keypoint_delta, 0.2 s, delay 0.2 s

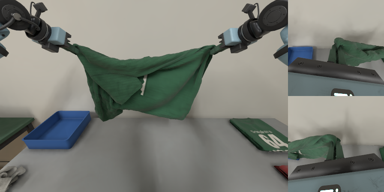R 308 37 522, -22 49 84, 97 -1 25, 4. L -301 34 520, 22 49 84, 97 0 -26, 4. Base. Head 0 26. Camera 664, 0 44 90, 100 0 0

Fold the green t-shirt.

R500503502504502499496502497 L500504501504500499496500501 B500500500
